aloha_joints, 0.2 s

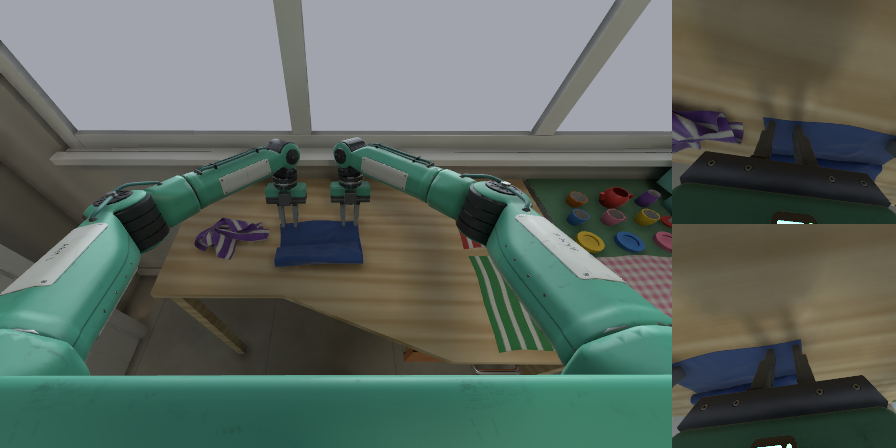R joints 68 8 -83 52 85 -96 44, 638 -42 756, -37 -1 -93, 1 -100 1, 26. L joints 66 20 -81 61 84 -97 42, 633 140 756, -37 0 -93, 1 -100 0, 26. Torso joints 612. Base. Head 0 52. Camera 130 0 1395, 61 0 -79, 0 -100 0
[1.156, 0.346, -1.406, 1.073, 1.468, -1.686, 0.730, 0.24, 1.184, 0.132, -1.444, 0.909, 1.477, -1.668, 0.764, 0.23, 0.612, 0.000, 0.000, 0.000, -0.002, 0.907]

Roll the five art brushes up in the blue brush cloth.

[1.155, 0.340, -1.409, 1.066, 1.466, -1.684, 0.720, 0.20, 1.184, 0.125, -1.448, 0.898, 1.473, -1.670, 0.764, 0.20, 0.611, 0.000, 0.000, 0.000, -0.002, 0.907]
